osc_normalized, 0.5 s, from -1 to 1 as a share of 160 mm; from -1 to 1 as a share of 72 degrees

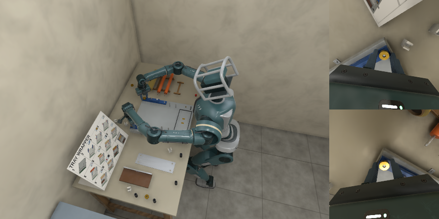R 594 -136 63, 0 0 -100, -73 -68 0, 35. L 591 145 64, 0 -1 -100, 73 -68 1, 35. Base. Camera 66 904 1334, 20 -59 -78, -96 -27 -5

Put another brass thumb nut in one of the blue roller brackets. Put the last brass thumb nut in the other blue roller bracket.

[0.016, -0.055, 0.196, -0.006, -0.015, 0.014, 0.23, -0.007, 0.031, 0.179, 0.000, 0.000, 0.035, 0.23, 0.000, 0.000, 0.000]
